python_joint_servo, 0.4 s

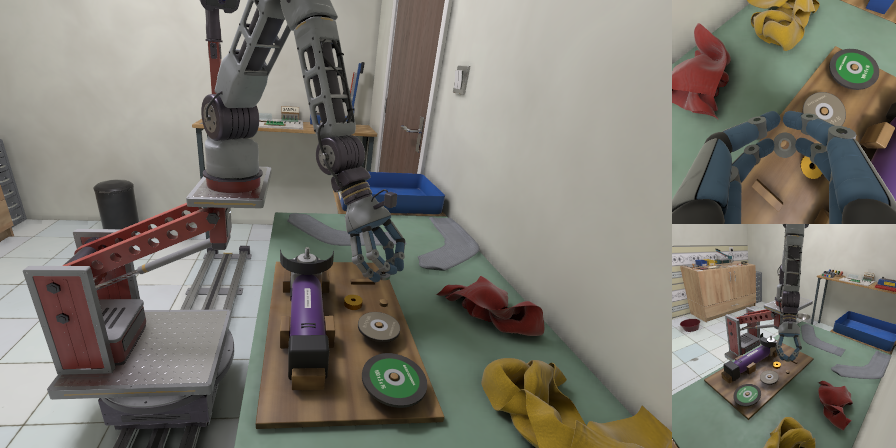R joints 53 35 122 -2 -16 91, 649 -487 101, 38 -49 -78, -79 -62 0, 2, tips 19 -11 143, 18 7 143, -18 20 146, -18 -19 146. Torso joints 428. Camera 464 -1089 469, 11 91 -41, 99 -9 6
arm.servo_j([0.918, 0.618, 2.131, -0.031, -0.276, 1.594])
arm.gripper.move(0.002)
arm.move_thumb(0.019, -0.011, 0.143)
arm.move_index(0.018, 0.007, 0.143)
arm.move_middle(-0.018, 0.020, 0.146)
arm.move_ring(-0.018, -0.019, 0.146)
torso.move(0.428)

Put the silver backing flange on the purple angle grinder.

arm.servo_j([0.995, 0.461, 2.272, -0.026, -0.259, 1.594])
arm.move_middle(-0.018, 0.007, 0.142)
arm.move_ring(-0.018, -0.006, 0.142)
